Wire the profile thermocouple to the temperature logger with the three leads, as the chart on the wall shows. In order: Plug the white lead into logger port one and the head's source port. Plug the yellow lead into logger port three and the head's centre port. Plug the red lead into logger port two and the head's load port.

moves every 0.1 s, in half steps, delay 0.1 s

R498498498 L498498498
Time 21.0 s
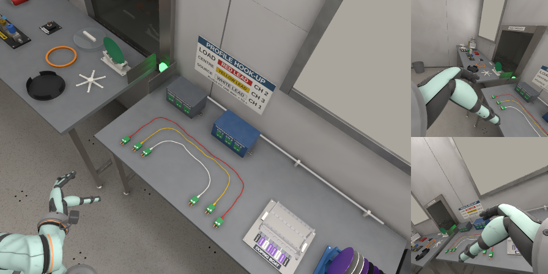C558 R551684251430524568567489573080t513490603i518589604m503590605e591710143 L443680314552558563577500436081t513510603i518411604m503411605e373690275

B501502500
B504509500
B508518500
B512527500
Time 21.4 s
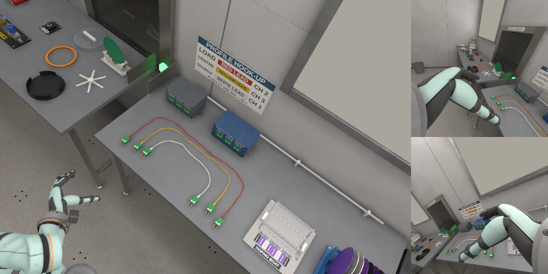C558 R550684253430524568567489573080t513490603i518589604m503590605e589710147 L441679317552558563577500436081t513510603i518411604m503411605e371690279

B515535500
B518542500
B521548500
B524553500
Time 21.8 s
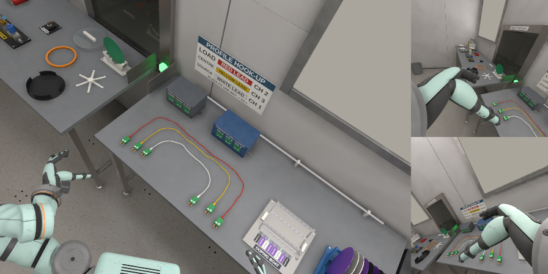C558 R540684272430524568567489573080t513490603i518589604m503590605e580710165 L432680335552558563577500436081t513510603i518411604m503411605e362690297

B526557500
B527559500
B527561500
B527561500
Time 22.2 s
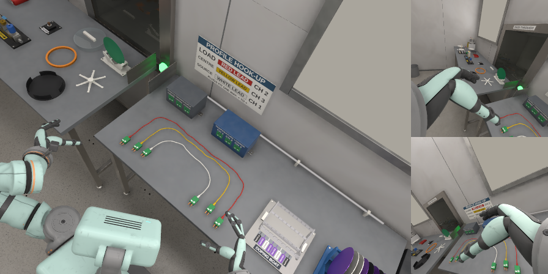C558 R527684298430524568567489573080t513490603i518589604m503590605e567710190 L419680361552558563577500436081t513510603i518411604m503411605e349690322

B526560499
B525557499
B523553500
B521548500
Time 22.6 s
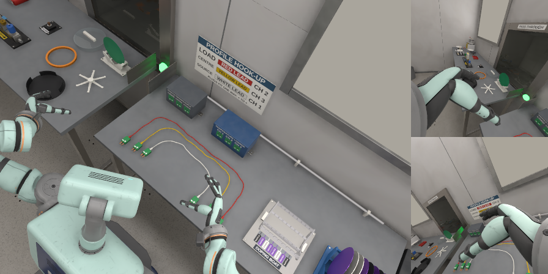C558 R513684323431525568567489573080t513490603i518589604m503590605e554710214 L405680386552558563577500436081t513510603i518411604m503411605e336690347

B519542500
B516534500
B512527500
B508519500
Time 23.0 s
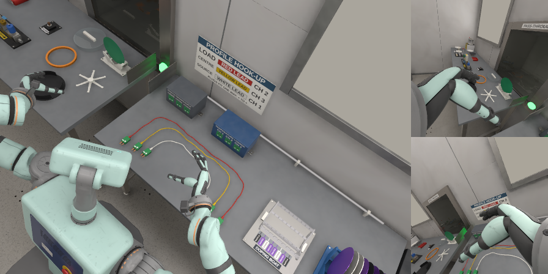C558 R505684338431525568567489573080t513490603i518589604m503590605e546710230 L397680402552558562577500436081t513510603i518411604m503411605e329690362

B504510500
hold
hold
hold
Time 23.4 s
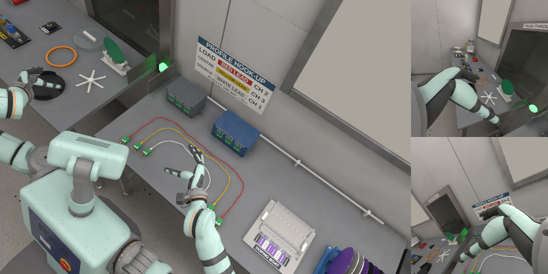C558 R504684340431524568567489573080t513490603i518589604m503590605e545710232 L396680403552558563577500436081t513510603i518411604m503411605e327690365

hold
hold
hold
R498496498
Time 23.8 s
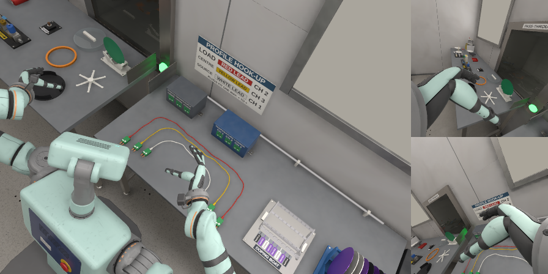C558 R504684340431525568567489573080t513490603i518589604m503590605e545710232 L396680404552558563577500436081t513510603i518411604m503411605e327690365

hold
hold
hold
L498498500
L502502504496502496500
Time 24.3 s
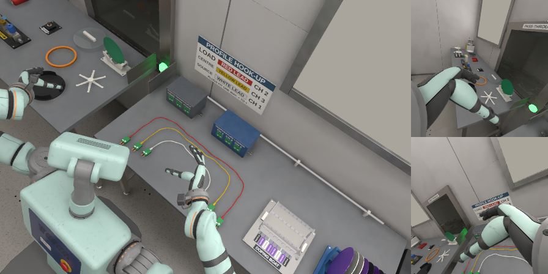C558 R504684340431524568567489573080t513490603i518589604m503590605e545710232 L396680404552558563577500436081t513510603i518411604m503411605e327690365

L509508511488506491500
L519514519481512487500
L531520526473516482500
L544526531465518482500e529518586
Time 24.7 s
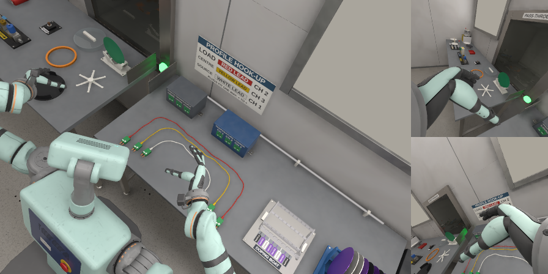C558 R504684340431524568567489573080t513490603i518589604m503590605e545710232 L403684408565561546569479431081t513510603i518411604m503411605e329693374

L563532528459520482500e544518601
L581536523455524485500e560518606
L600538512452526491500e580514607
L616540494452528499500e600504604
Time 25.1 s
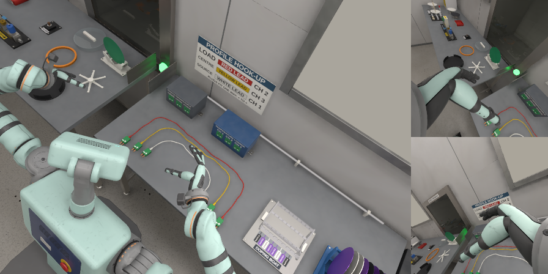C558 R504684340431525568567489573080t513490603i518589604m503590605e545710232 L420692411575565515555452432081t513510603i518411604m503411605e342696397

L628540475453528509500e617494593
L634550461457526522500e638482576
L634576459464528538500e647480558
L624602461471528548500e650482538
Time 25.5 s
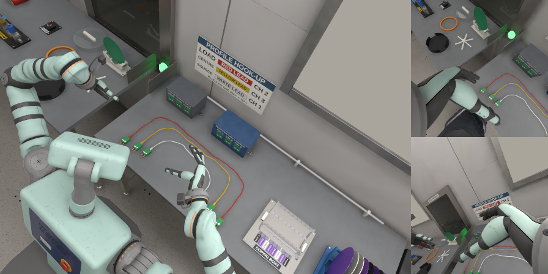C558 R504684340431525568567489573080t513490603i518589604m503590605e545710232 L449706404561576477552440439081t513510603i518411604m503411605e372693414

L607614458479524555500e647482518
L585616457489520555500e642482500
L562612459499514554500e635486485
L542602468505510550500e620484473
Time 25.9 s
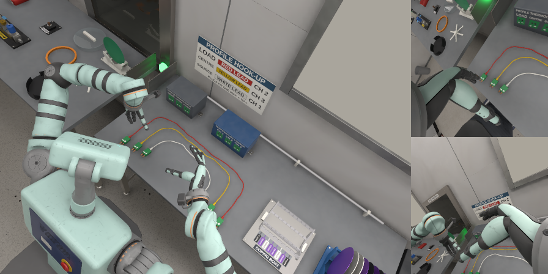C558 R505684340431524568567489573080t513490603i518589604m503590605e545710232 L468732394519591462565460436081t513510603i518411604m503411605e404689415

L525590479512508545500e604484464
L513574491516506537500e588490463
L504558498518504531500e572490462
L498544504517502525500e560494465
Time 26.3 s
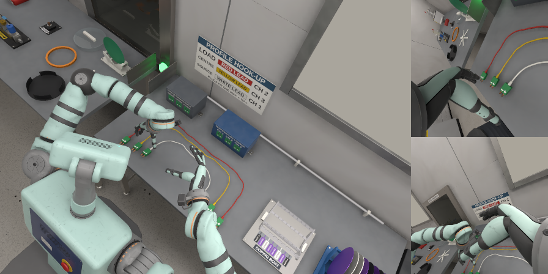C558 R505684340431524568567489573080t513490603i518589604m503590605e545710232 L471751392486595474571491430081t513510603i518411604m503411605e424685406

L498528506513500517500e541498474
L498516504510500509500e529500482
hold
L496498500502500500500
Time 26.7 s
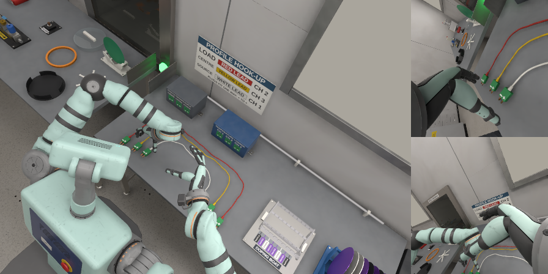C558 R505684340431524568567489573080t513490603i518589604m503590605e545710232 L471755393480596479571500429081t513510603i518411604m503411605e430684402

L496498500500500500500
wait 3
L496496500
L494494500
hold
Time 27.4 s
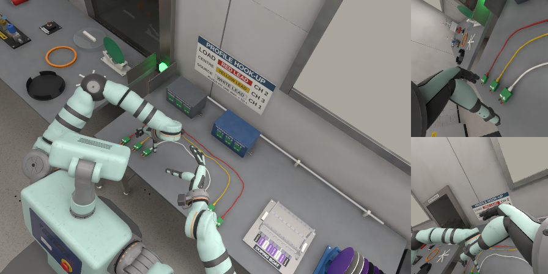C558 R505684340431524568567489573080t513490603i518589604m503590605e545710232 L470755393479596479571500429081t513510603i518411604m503411605e430684402

hold
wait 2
R502500500498502502500
R510504503496504506500
R520508505493506510500e506510504
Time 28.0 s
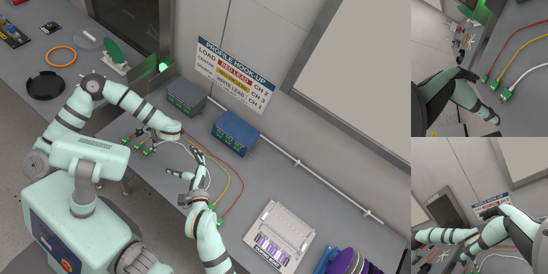C558 R506684340431524568568490572080t513490603i518589604m503590605e545710232 L470755393479596479571500429081t513510603i518411604m503411605e430684402

R528514506491506512500e510520505
R534520508487508515500e510518509
R539528510485510521500e511524511
R541534514481510525500e515526517
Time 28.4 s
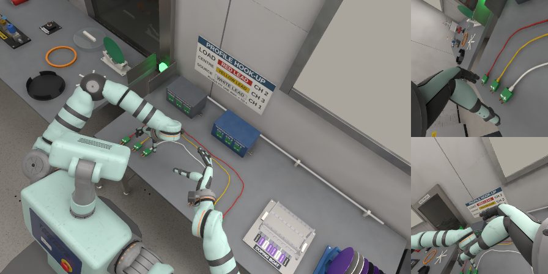C558 R513688342432522570572504569080t513490603i518589604m503590605e547715234 L470755393479596479571500429081t513510603i518411604m503411605e430684402

R541542518476510527500e517524523
R537552522474508529500e519528525
R529562526470506530500e520530533 Le504504500
R520570529464504530500e522524545
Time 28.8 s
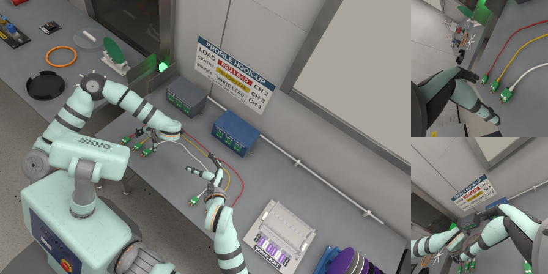C558 R522700346432519570572532561080t513490603i518589604m503590605e551722240 L470755393479596479571500429081t513510603i518411604m503411605e430684402

R508576535460502530500e523520555
R492582536456498528500e524522565
R480584537453496523500e524516571
R466586534447494519500e522504579
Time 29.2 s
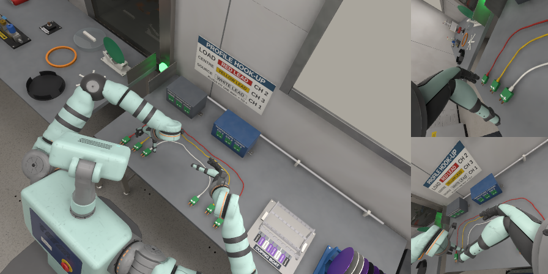C558 R523718354426524563561565546080t513490603i518589604m503590605e556727253 L470755393479596479571500429081t513510603i518411604m503411605e430684402

R456586528443492513500e517494585
R451582521440492507500e513484589
R449580511438492501500e507474591
R454576501438494493500e501466586
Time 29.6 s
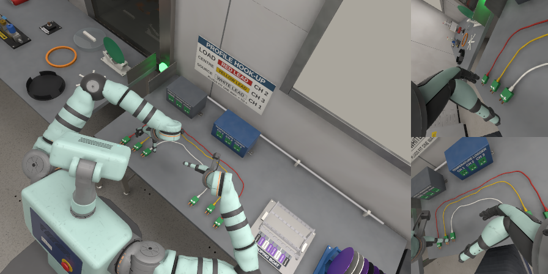C558 R514738359420541544552584516080t513490603i518589604m503590605e559724272 L470755393479596479571500429081t513510603i518411604m503411605e430684402

R464568492439498483500e493454588
R477558483439500477500e487446581
R489548475442504471500e482440573
R502536472446508465500e476436567
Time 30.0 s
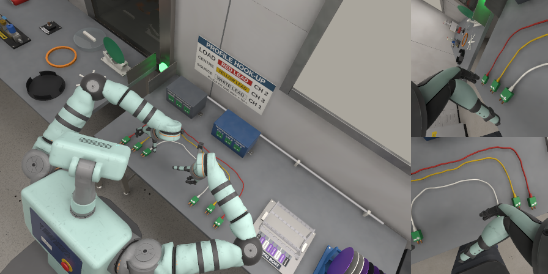C558 R508754356427566518562575478080t513490603i518589604m503590605e557712289 L470755393479596479571500429081t513510603i518411604m503411605e430684402

R514524469452510463500e473438557
R524512467456512461500e471440546
R530502468462516462500e468440542
R532494470468518462500e468446532
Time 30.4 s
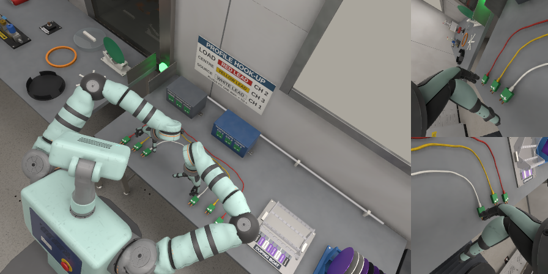C558 R513759349449586496575542449080t513490603i518589604m503590605e551698299 L470755393479596479571500429081t513510603i518411604m503411605e430684402

R532486472472516464500e468448526
R529482476478516469500e469456524
R525484479483514473500e475466517 L496498498
R521484483487512477500e481474511
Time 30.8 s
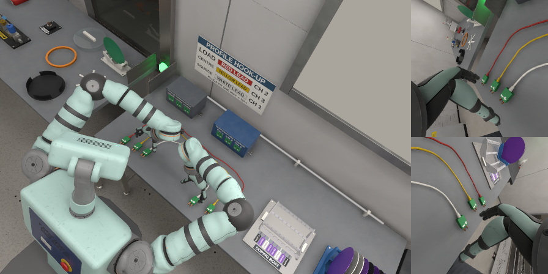C558 R520757343470594483574512434080t513490603i518589604m503590605e545688303 L470755393479596479571500429081t513510603i518411604m503411605e430685402

R515484487491510483500e483480511
R506490492494506492500
hold
R498498498500500498500
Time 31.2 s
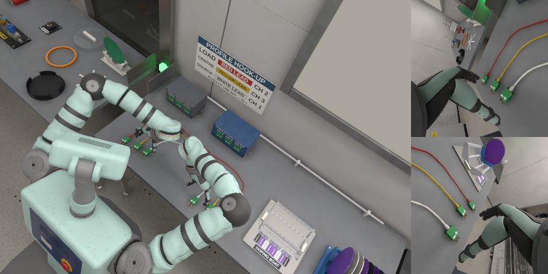C558 R524755340479595479570500429080t513490603i518589604m503590605e542685304 L470755393479596479571500429081t513510603i518411604m503411605e429684402

R498498498
hold
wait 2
R498496498
R496494498
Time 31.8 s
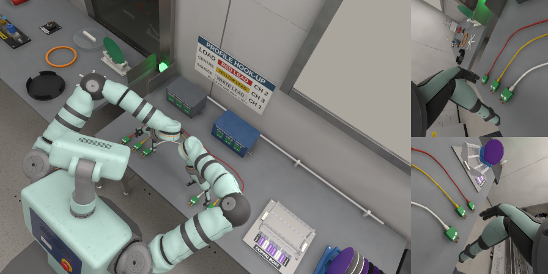C558 R524755340479596479571500429080t513490603i518589604m503590605e542685303 L470755393479596479571500429081t513510603i518411604m503411605e429684402

hold
hold
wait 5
R498502500t500501500i500499500m500499500 L498502500t500499500i500501500m500501500
R498508500t500506501i500494501m500493500 L498508500t500494501i500506501m500507500
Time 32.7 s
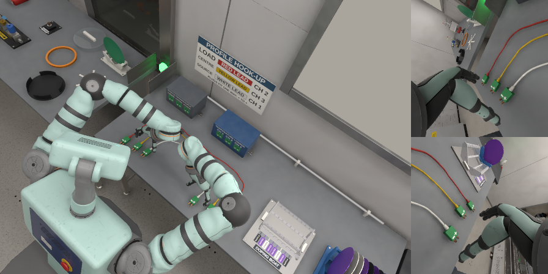C558 R524755340479596479571500429080t513490603i518589604m503589605e542685304 L470755393479596479571500429081t513510603i518411604m503411605e430685402

R498512500t500511501i500489501m500488500 L500512500t500489501i500511501m500512500
R498514500t500515501i500486501m500488500 L500514500t500485501i500514501m500512500
R498514500500498500500t500513500i500488500m500488500 L498514500t500487500i500512500m500512500
R498514500t500511500i500489500m500488500 L498514500t500489500i500511500m500512500
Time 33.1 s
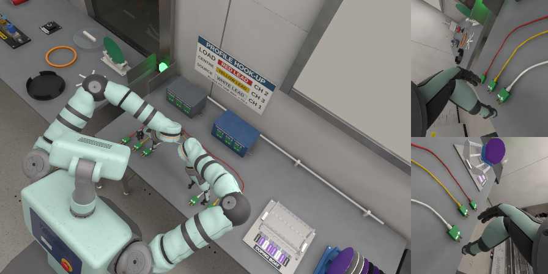C558 R524759341479596479571500430057t513505605i518574606m503576605e543687305 L470759393479596479571500429057t513495605i518426606m503424605e430687403

R500514502t500502500i500498500m500495500 L498514500500498500500t500498500i500501500m500505500
R500512502t501514499i500492500m500496500 L498512500t500486498i500507499m500504499
R498512500t500502500i500498500m500498500 L498512500t500498500i500502500m500502500
R498514500t500504500i500496500m500495500 L498514500t500497500i500505500m500505500
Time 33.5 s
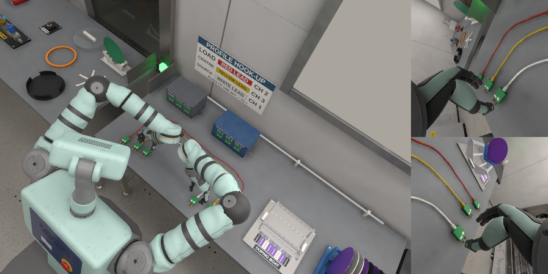C558 R524762341479596479571500430040t513515604i518566606m504568605e544690306 L470762393479596479572500430040t513485604i518434605m504432605e431689404

R498514502t501516497i500488498m500492499 L498514500t501486498i500511499m500507500
R498512502t499500500i500499500m500498500 L500514502t500499500i500502500m500501500
R498514500i500502500 L500516502m500500501
R500520500t499492501m500502500 L498520500m500499500
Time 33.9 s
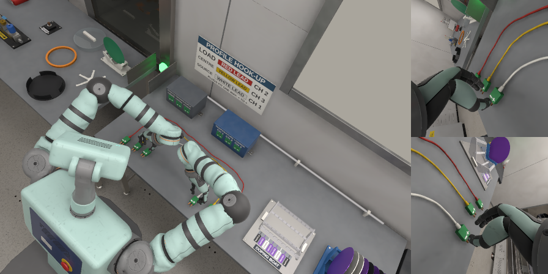C558 R524767342479596479571500430035t512516604i518564605m504565605e544692308 L470767394479596479572500430035t513483604i518437605m504435606e432692405

R500530500 L498530498
R498538498 L498538498t500502500
R498532498 L498532500
R498520500 L498520500
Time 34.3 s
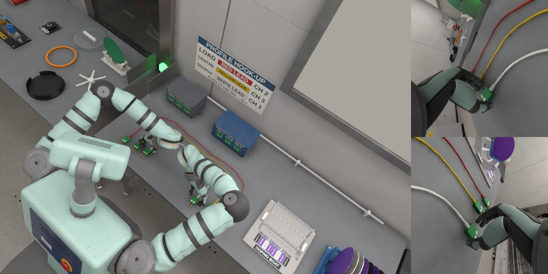C558 R524774342479596479571500430038t512514605i518565605m504565605e545697310 L470774394479596479572500430037t513486604i518436605m504436605e434698406

R498508500 L498508498
hold
R498502498
hold
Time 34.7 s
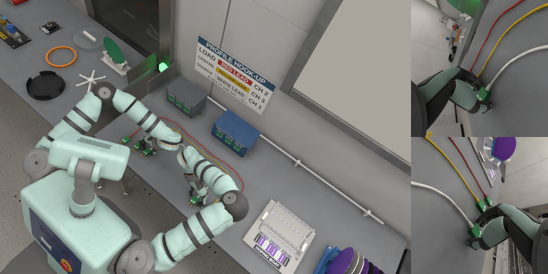C558 R524775342480596479571499430038t512514605i517565605m503565605e545698310 L470775394479596479572500430038t513486604i517436605m504436605e434698406

Rt500504500i500497500m500498500 Lt500497500i500503500m500502500
R498500498t500506500i500492500m500492500 Lt500495500i500505500m500508500
R498498498i500490500m500490500 L498498500m500505500
Rt500505500i500495500m500495500 Lt500496500m500505500
Rt500504500i500495500m500496500 L498498498t500496500i500505500m500504500
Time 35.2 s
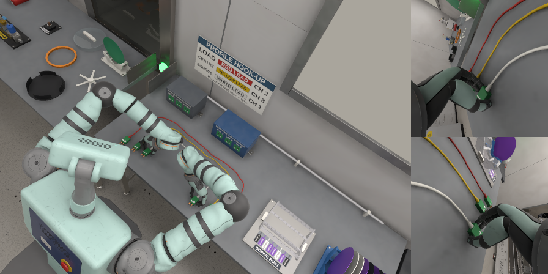C558 R524775342480596479571499430025t512520605i517559605m504557605e545698310 L470775394479596479572500430029t513481604i517439605m504442605e434698406

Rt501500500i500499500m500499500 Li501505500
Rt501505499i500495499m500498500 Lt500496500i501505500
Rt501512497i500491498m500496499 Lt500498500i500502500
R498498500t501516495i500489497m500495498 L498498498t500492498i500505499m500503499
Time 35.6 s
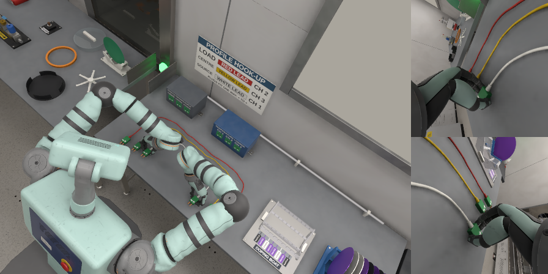C558 R524775342480596479571500430021t513522604i517557605m503556605e545698310 L470775394479596479572500430023t513479605i518442606m504444605e434698406

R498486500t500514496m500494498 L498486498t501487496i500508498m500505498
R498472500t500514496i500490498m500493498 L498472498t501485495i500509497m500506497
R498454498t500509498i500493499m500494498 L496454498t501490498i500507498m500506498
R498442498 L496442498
